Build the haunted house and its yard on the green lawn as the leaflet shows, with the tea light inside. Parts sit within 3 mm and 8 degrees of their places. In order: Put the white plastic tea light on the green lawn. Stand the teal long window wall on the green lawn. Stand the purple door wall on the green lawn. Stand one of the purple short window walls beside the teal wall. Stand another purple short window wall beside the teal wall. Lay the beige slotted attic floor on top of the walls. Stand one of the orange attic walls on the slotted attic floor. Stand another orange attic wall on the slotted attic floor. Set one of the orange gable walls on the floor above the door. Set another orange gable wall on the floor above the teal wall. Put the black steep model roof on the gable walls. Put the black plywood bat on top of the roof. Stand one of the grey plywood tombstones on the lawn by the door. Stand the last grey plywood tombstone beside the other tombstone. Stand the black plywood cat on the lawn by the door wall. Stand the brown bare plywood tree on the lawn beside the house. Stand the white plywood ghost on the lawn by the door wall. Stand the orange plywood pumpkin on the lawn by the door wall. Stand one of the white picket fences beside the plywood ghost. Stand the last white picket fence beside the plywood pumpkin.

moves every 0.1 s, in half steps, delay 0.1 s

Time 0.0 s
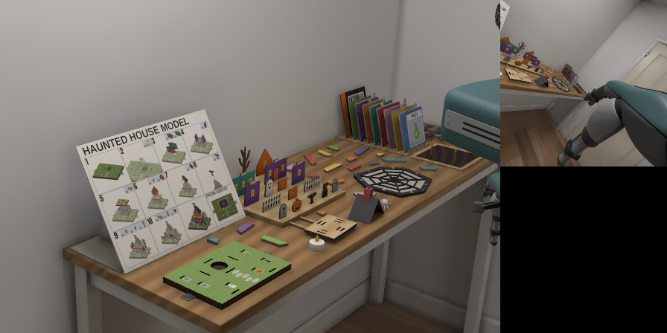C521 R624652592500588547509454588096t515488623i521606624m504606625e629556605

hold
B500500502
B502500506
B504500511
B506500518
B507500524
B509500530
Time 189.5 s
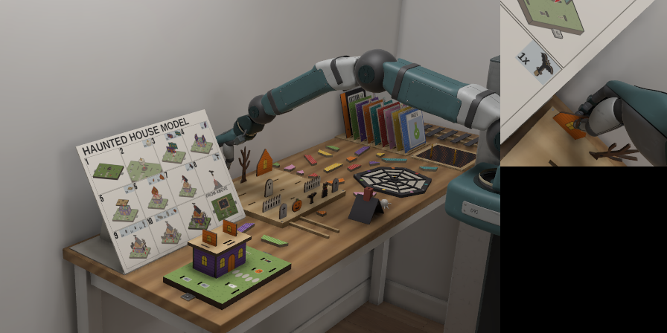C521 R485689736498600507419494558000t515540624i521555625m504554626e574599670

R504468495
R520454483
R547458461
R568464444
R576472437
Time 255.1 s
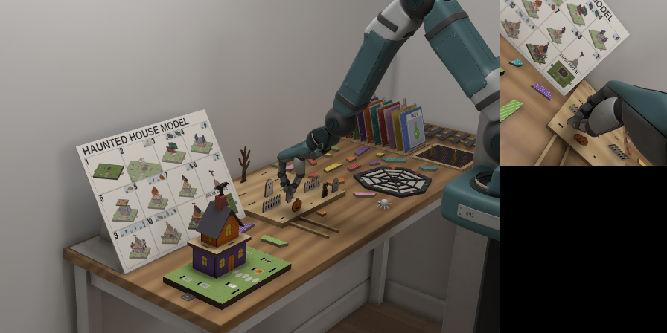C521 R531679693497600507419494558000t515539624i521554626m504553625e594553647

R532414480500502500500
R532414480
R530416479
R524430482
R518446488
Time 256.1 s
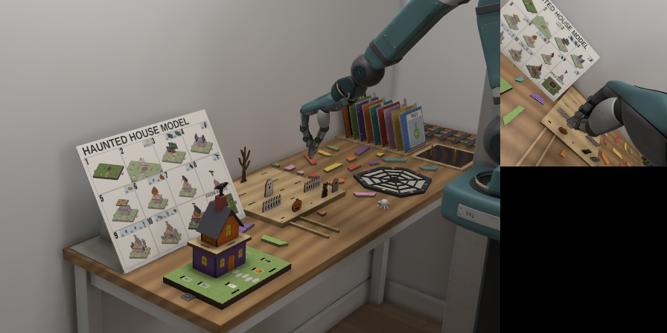C521 R542648685497600507420493559000t515539624i521554625m504553625e619536628

hold
hold
B502500500
B509500500
B520500500
B532500501
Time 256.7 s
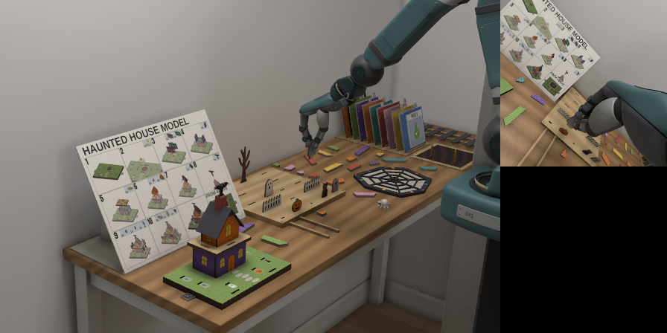C521 R541648684497600507420494559000t515539624i521554625m504553625e618536627

B541500501
B550500502
Rt500509497 B557500502
B564500502
B568500502
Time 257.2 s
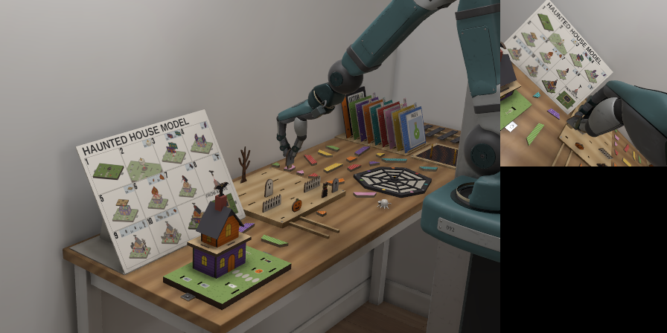C521 R526648665497600507419494559000t515539624i521554625m504553625e604536610

B571500502
B571500503
B571500502
B568500502
B565500502
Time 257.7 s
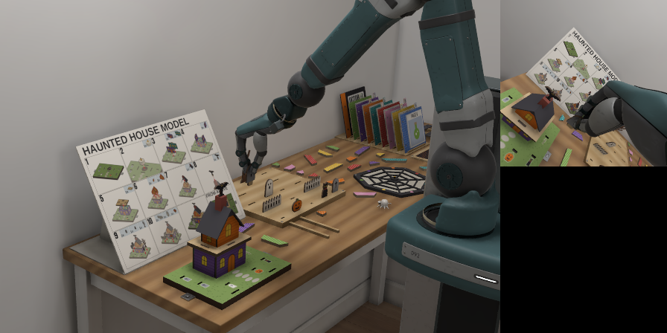C521 R503648635497600507419494558000t515539624i521554625m504553625e582536581

B559500502
B552500502
B543500501
B533500501
B523500501
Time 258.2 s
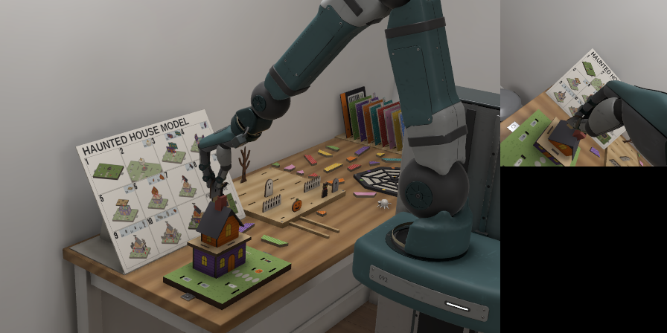C521 R486648613497600507419494558000t515539624i521554625m504553625e564536558

B512500500
hold
hold
hold
hold
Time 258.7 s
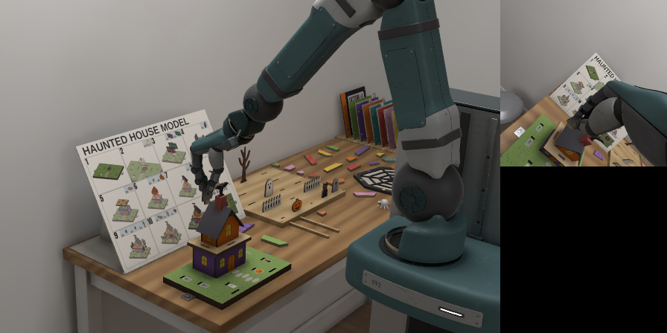C521 R483648610497600507419494558000t515539624i521554625m504553625e560536553

R499504498
R499520498
R496544497
R494570497497500499500
R493588495496500497500
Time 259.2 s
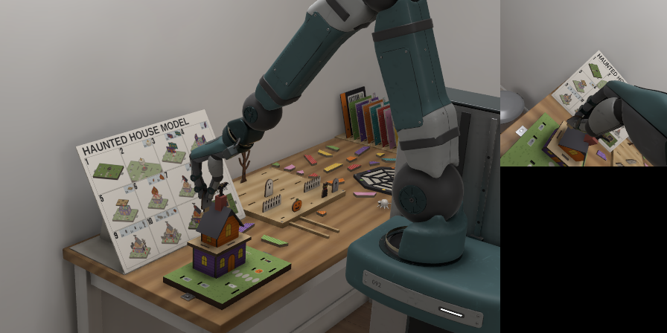C521 R482654609497600506419494558000t515539624i521554625m504553625e557537555

R494596492496500497500
R494596492497500499500
R494596492497502499500
R493592495496502500500
R493578495
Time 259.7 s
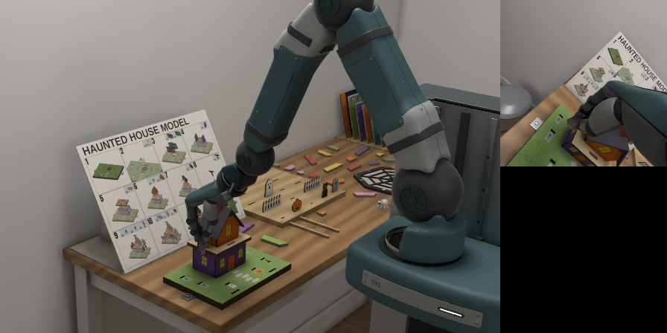C521 R481679608499600503419497558000t515539624i521554625m504553625e541547567

R495560494
R499542494
R499528498500500500500
R500518500
R500510500
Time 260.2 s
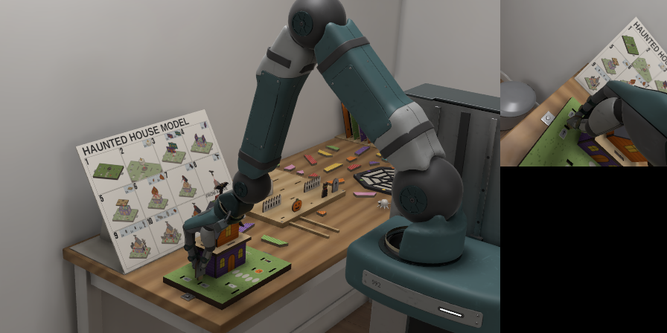C521 R480691607498600502419498558000t515539624i521554625m504553625e531556574

hold
hold
hold
R500504500
R500508500
R500510500
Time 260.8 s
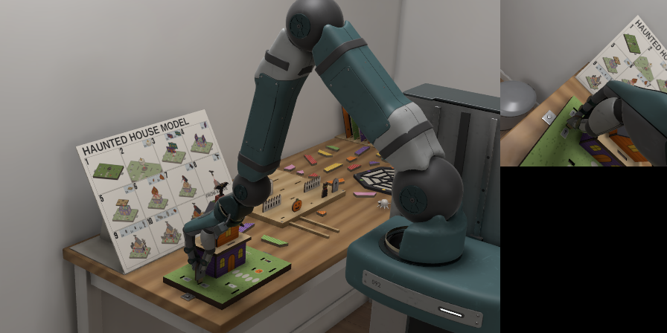C521 R480693607498600502419498558000t515539624i521554625m504553625e530557575

R500510500
R500510500
R500510500
R500510500
R500508500
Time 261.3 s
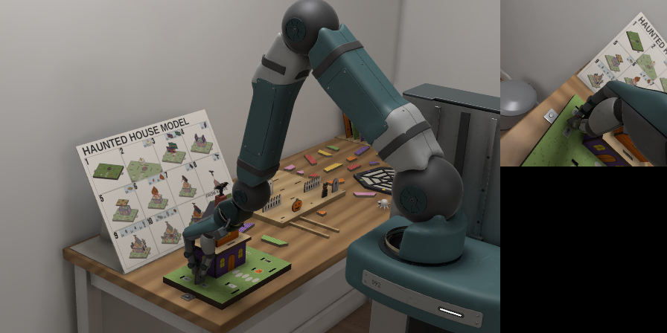C521 R480695607498600502419498558000t515539624i521554625m504553625e528559576

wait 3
R500500500
hold
Rt499508497i500494497m500497499
hold
R500500500
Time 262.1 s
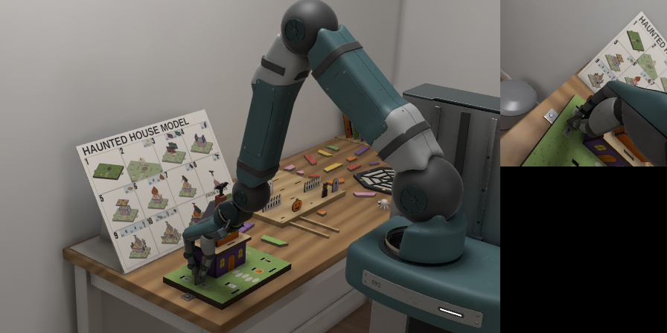C521 R480695607498600502419498558000t515538624i521553625m504553625e528560576

hold
hold
hold
Rt500506498i500496499m500498499
Rt500502500i500499500m500499500
Rt500499500i500501500m500501500
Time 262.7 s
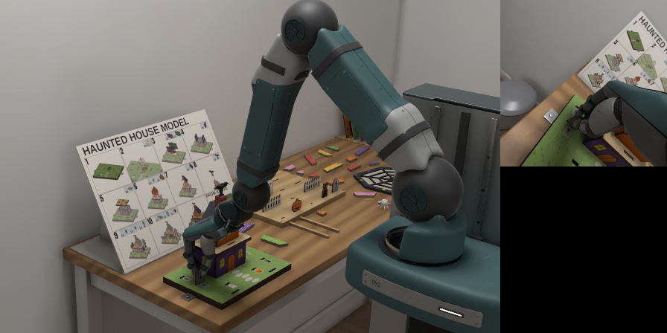C521 R480695607498600502419498559000t514538624i521554625m504553626e528560576

Rt500497500i500503500m500504500
Rt500495500i500505500m500507500
Rt500494500i500506500m500508500
Rt500497500m500505500
hold
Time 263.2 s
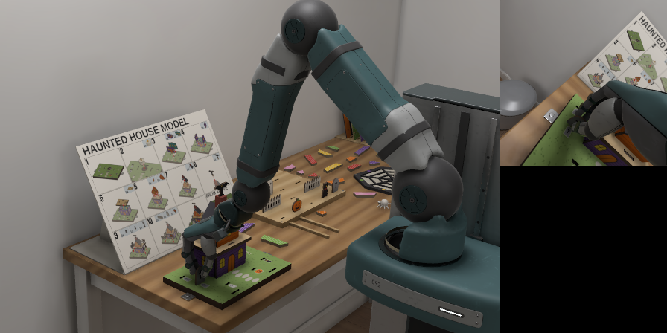C521 R480696607498600502419498558013t514532624i521559625m504561626e528560576

R500494500t501500500
R500474500
R499448498m500499500
R501418497503498501500
R500400500
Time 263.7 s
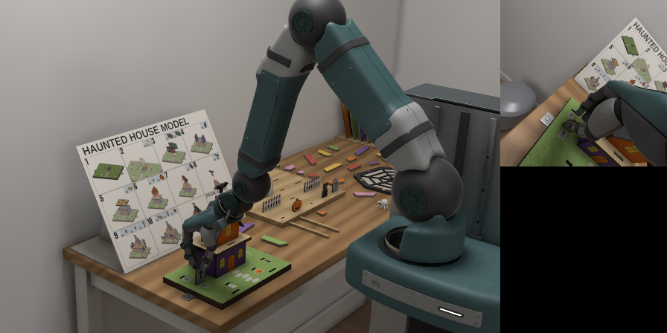C521 R480688607498600502419497558014t515532624i521561625m504562626e531556574

R500392500503498501500
R500390500503496501500
R499390498504496500500
R500394500
R500412500502498499500
